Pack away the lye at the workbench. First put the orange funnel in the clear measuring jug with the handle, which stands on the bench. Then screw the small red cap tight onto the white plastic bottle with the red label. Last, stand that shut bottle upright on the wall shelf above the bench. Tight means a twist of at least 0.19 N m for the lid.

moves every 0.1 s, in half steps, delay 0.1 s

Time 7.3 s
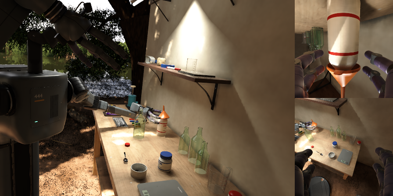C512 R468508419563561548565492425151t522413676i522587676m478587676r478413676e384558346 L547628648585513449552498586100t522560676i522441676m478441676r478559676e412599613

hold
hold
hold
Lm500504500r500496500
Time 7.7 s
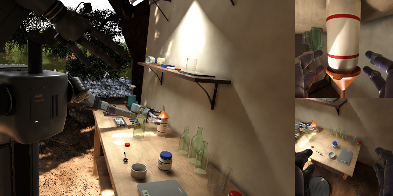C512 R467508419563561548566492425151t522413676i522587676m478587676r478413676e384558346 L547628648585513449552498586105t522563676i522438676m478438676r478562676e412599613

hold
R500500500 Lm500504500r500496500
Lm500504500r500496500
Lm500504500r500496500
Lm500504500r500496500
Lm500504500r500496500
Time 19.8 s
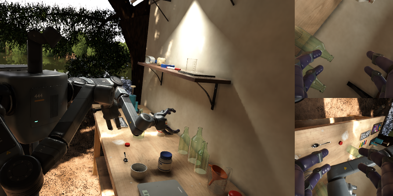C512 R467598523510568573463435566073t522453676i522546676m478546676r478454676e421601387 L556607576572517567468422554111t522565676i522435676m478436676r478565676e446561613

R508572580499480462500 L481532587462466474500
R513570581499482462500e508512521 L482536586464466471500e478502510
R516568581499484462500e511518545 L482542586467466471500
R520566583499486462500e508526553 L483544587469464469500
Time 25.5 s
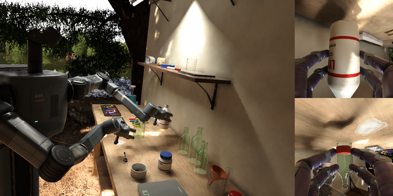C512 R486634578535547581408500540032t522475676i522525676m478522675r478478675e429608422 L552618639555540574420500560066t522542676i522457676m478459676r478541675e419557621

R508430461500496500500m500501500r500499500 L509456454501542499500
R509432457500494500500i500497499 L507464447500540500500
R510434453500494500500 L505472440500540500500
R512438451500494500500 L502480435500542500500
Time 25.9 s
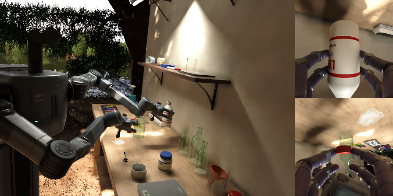C512 R488621570532547582407500537032t522475676i522526676m478523675r478477675e432600415 L555611629572540557438500579066t522542676i522457676m478459676r478541675e410555622

R514442448500494500500i500494499m500498500r500502500 L502486429501542499500
R515446444500494500500t500504499m500497499r500503499 L499492424500540497500e464498498
R515448441500494500500i500493498 L496498418500540500500e467504497
R517450440500494500500t500503499i500495499m500499500r500501500 L495502412500542500500
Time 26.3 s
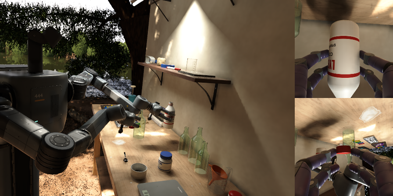C512 R491607557529547584405500533031t522475676i522525676m478521675r478479675e435584400 L555609610587539529468500595066t522542676i522457676m478459676r478541675e399553622

R517452437499494501500i500496499m500501500r500499500e495446449 L494502411500542500500
R515454435499492501500i500497500m500502501r500498501e490448451 L491500408497540500500
R511458434500492500500t500502499i500497499e486452450 L489500407497542500500
R512458433500492500500t500502500i500498499m500502501r500498501 L487496407500542500500
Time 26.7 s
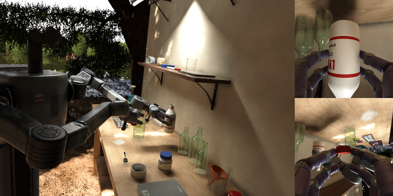C512 R494598543525547585404500528032t522475676i522526676m478522675r478478675e432573389 L554610590592539501499500600066t522542676i522457676m478459676r478541675e396554621

R512458433500492500500 L485490409500540500500
R511460431500492500500 L484488407500540500500
R511462431499490501500 L482488409500542500500
R511462431499488501500m500501500r500499500 L480486409499542501500
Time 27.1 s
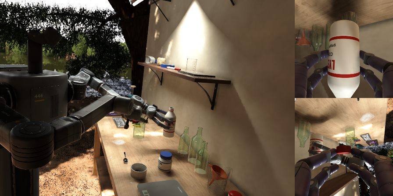C512 R496590530521547586403500523032t522475676i522526676m478523676r478477676e429570381 L551609571589539478525499597066t522542676i522457676m478459676r478541675e395554621

R512464430500486500500 L475484411497542500500
R513466428500482500500 L470484411499542499500
R513466428499482501500e488508486 L467486411500540500500
R513466428499482501500 L464488411500540500500
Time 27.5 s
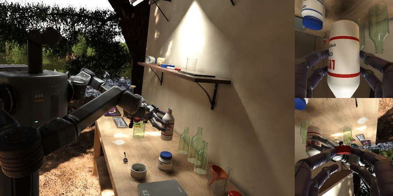C512 R499581513510547588401500511032t522475676i522526676m478524676r478476676e423572374 L544605549576539448556500583066t522542676i522457676m478459676r478541675e397553621

R512466430500480500500 L459492412500542500500
R513468431500480500500i500498500 L454494413499542501500
R515470435499484501500 L450498415499540501500
R512474441499486501500e501488499 L447500415499540501500
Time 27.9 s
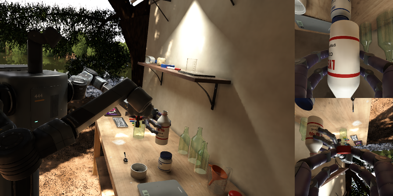C512 R501573498498547588400500498032t522475676i522527676m478524676r478476676e422573373 L533605529557540428579500562066t522542676i522457676m478459676r478541675e402553622

R509478451500486500500 L445500415499542499500
R506480460500490500500t500501499 L443502417499542499500
R504490474499494501500 L442504418500540500500
R502496489 L438506420500540500500
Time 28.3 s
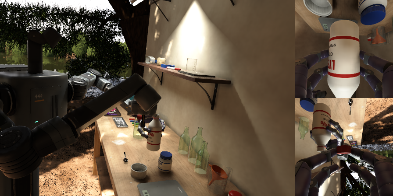C512 R503570490492547588400500491032t522475676i522526676m478524676r478476676e422572373 L520606510532539414594500535066t522542676i522457676m478459676r478541675e411554622

Ri500497499 L436508421499540501500
Rt500503499i500494498m500497499r500503499 L437508424500538500500
Ri500492498m500496499r500504499 L446506435500532500500
Rt500504499i500492498m500496499r500504499 L459506450501524501500e539514495
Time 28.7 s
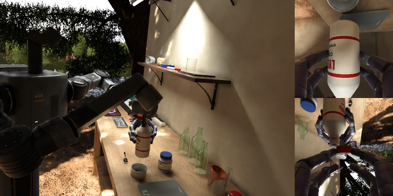C512 R503570489491547588400500490031t522475676i522525676m478522675r478478675e423572373 L506608494507539408600500508065t522542676i522457676m478459676r478541675e422554621

Rm500497499r500503499 L476502470501516501500e528512496
Ri500495498m500499499r500501499 L488498489
Ri500496499m500501500r500499500
Rt500503500i500497499m500502501r500498501
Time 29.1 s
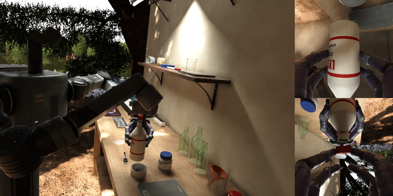C512 R503570490491547588400500490031t522475676i522525676m478520674r478481674e423572374 L503609490501540408600500501066t522542676i522457676m478459676r478541675e425556620

hold
hold
R499512504497500500500t500502499i500497499m500502500r500498500 L500498500
R499524510
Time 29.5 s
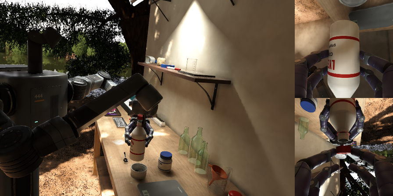C512 R503570489491547588400500490032t522475677i522525676m478521675r478479675e423572374 L503609490501540408600500501066t522542676i522457676m478459676r478541675e425556620

R498526509i500498499
R497520503r500499500
R499518499499500501500t500503499i500495499m500499500r500501500
R499516499t500505499i500492498m500496499r500504499
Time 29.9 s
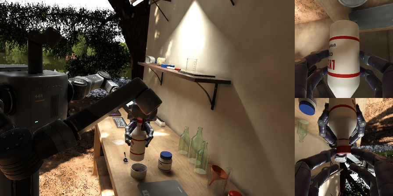C512 R503576491491548587400499490032t522475676i522526676m478523675r478477675e423574374 L503609490501540408600500501066t522542676i522457676m478459676r478541675e425556620

R499510499t500506499i500490498m500494499r500506499
Ri500492498m500496499r500504499
Rt500505499i500494499m500499500r500501500
Rt500504499i500496499m500502501r500498501
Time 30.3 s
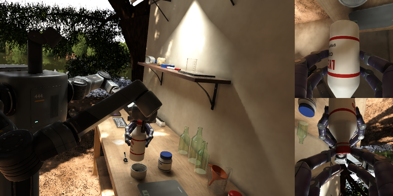C512 R503577491491548587400499490031t522475676i522525676m478518674r478482674e423575374 L503609490501540408600500501066t522542676i522457676m478459676r478541675e425556620

Rt500502499i500497499
Rt500501500i500499500m500501500r500499500
Rt500499500i500501500
Rt500498500i500502500m500501499r500499499
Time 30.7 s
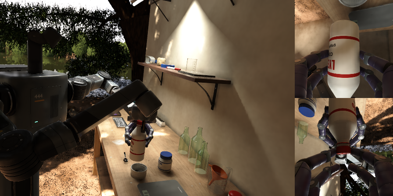C512 R503577491491548587400499490032t522474677i522526676m478519675r478481675e423575374 L503609490501540408600500501065t522542676i522457676m478459676r478541675e425556620

Rt500497500i500503500m500503500r500497500
Rt500496500i500504500m500504500r500496500
Rt500491500i500510500m500513501r500487501
Rt500493499i500507500m500513501r500487501
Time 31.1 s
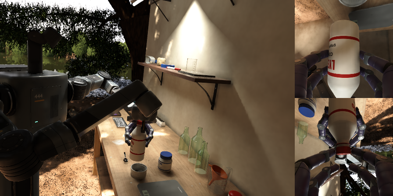C512 R503577491491548587401498490043t522469677i522530676m478524675r478476675e423575374 L503609490501540408600500501066t522542676i522457676m478459676r478541675e425556620

hold
Rm500506501
Rr500497501 Lr501459487
hold
R499498501499498499500r500499500
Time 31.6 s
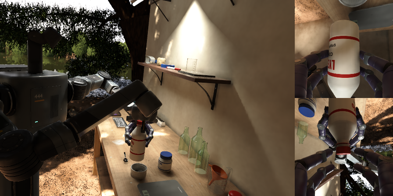C512 R503577491491548587400498490052t522464676i522535676m478535676r478465676e423575374 L503609490501540408600500501066t522542676i522457676m478459676r478541675e425556620

R500498503489492498500e513474512
R499498504479486497500
R498498509473484494500
R498498511468482493500
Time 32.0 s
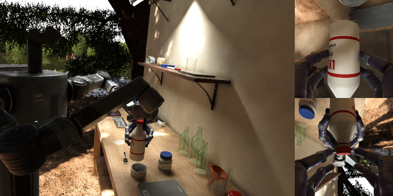C512 R502577491485557581401499483052t522464676i522535676m478535676r478465676e427568379 L503609490501540408600500501066t522542676i522457676m478459676r478541675e426556620

R496498510466478490500
R495498509464476489500
R493500510461474486500e532434561
R492500512458472484500e526430564
